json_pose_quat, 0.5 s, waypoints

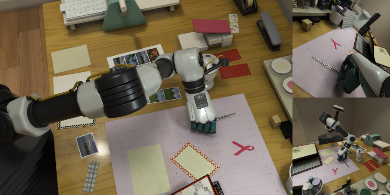R 451 -563 6, 0 -1 -100, -63 -78 0, 7, tips 18 31 106, 18 63 108, 6 44 75, -10 40 66, -22 39 60. Camera -113 -788 1055, 44 34 -83, 55 -84 -6
{"arm": {"position": [0.451, -0.563, 0.006], "rotation": [0.003, 0.943, -0.332, 0.003], "gripper": 0.007, "thumb": [0.018, 0.031, 0.106], "index": [0.018, 0.063, 0.108], "middle": [0.006, 0.044, 0.075], "ring": [-0.010, 0.040, 0.066], "little": [-0.022, 0.039, 0.060]}}

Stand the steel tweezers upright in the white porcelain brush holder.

{"arm": {"position": [0.451, -0.562, -0.004], "rotation": [-0.001, 0.942, -0.336, 0.003], "thumb": [0.018, 0.031, 0.107], "middle": [0.006, 0.043, 0.074], "little": [-0.021, 0.039, 0.060]}}
